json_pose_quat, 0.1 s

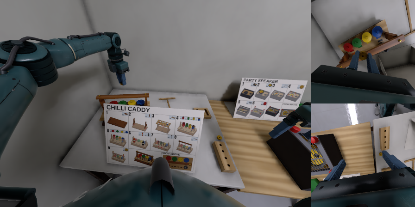R 325 -462 240, 0 0 -100, 0 100 0, 110. L 630 216 253, 0 0 -100, -58 -82 0, 23. Base. Camera 113 3 564, 74 3 -67, 4 -100 0
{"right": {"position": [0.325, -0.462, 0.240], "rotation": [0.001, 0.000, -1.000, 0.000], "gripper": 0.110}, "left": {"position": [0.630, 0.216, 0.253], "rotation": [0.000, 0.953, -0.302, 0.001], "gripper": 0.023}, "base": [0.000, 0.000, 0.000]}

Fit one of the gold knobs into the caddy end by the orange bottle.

{"right": {"rotation": [0.000, 0.000, -1.000, 0.000]}, "left": {"gripper": 0.000}, "base": [0.002, 0.002, 0.086]}
